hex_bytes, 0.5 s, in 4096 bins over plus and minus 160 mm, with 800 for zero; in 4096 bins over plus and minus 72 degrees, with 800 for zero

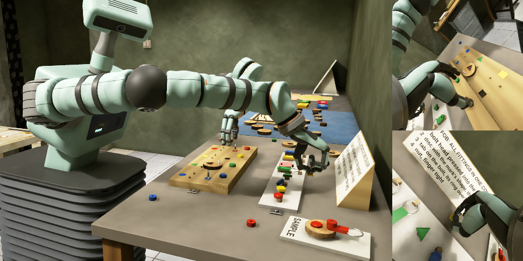R 274 278 742, 0 100 0, 97 0 -25, 0, tips 15 31 90, 16 44 92, 5 37 58. L 99 235 902, 0 100 0, 42 0 91, 61, tips 13 -3 104, 20 -77 106, 5 -76 105. Base. Camera 1118, 0 23 97, 100 -1 0

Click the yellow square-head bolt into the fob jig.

ABA3C87327FD7F84C4FF58008008008008008008008008005C7D3A7FF8038034803C7800800800800800800800800800800800800
